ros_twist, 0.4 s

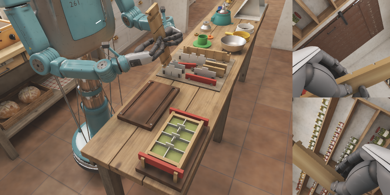R 499 15 1110, 3 95 31, 100 -3 0, 7, tips 15 35 124, 25 57 126, 6 57 125. L 501 55 1092, 3 -100 9, -100 -3 4, 7, tips 15 -34 124, 24 -56 126, 7 -57 125. Base. Camera 968 -609 1479, -51 58 -63, 78 62 -6

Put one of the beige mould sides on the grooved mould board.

right_twist: {linear: {x: 0.000, y: 0.000, z: 0.000}, angular: {x: 0.00, y: 0.00, z: 0.00}}
right_gripper: {position: 0.000}
right_thumb: {thumb_x: 0.000, thumb_y: 0.000, thumb_z: 0.000}
right_index: {index_x: 0.000, index_y: 0.000, index_z: 0.000}
right_middle: {middle_x: 0.000, middle_y: 0.000, middle_z: 0.000}
left_twist: {linear: {x: 0.000, y: 0.000, z: 0.000}, angular: {x: 0.00, y: 0.00, z: 0.00}}
left_gripper: {position: 0.009}
left_thumb: {thumb_x: -0.007, thumb_y: 0.037, thumb_z: 0.010}
left_index: {index_x: 0.004, index_y: -0.021, index_z: 0.007}
left_middle: {middle_x: 0.001, middle_y: -0.015, middle_z: 0.005}
cmd_vel: {linear: {x: 0.000, y: 0.000}, angular: {z: 0.000}}
